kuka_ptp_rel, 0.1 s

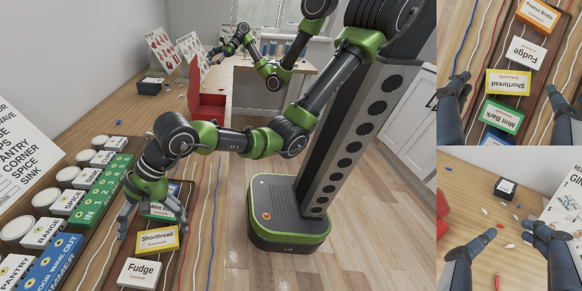R joints 38 11 123 59 -115 42, 554 -383 195, 85 3 -53, 26 -90 36, 40, tips 0 -29 146, 12 28 147, -12 28 146. L joints 32 28 87 -2 -71 156, 585 590 69, -8 29 -95, 97 26 0, 126, tips 0 72 146, 12 -71 147, -12 -71 147. Torso joints 550. Base. Camera 436 817 506, 3 -79 -62, -100 -7 4

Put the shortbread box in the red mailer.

R: GRIP(40.4)
L: PTP_REL {A1 0.01, A2 -0.21, A3 -0.68, A4 0.00, A5 0.90, A6 0.00}
L: GRIP(126.1)
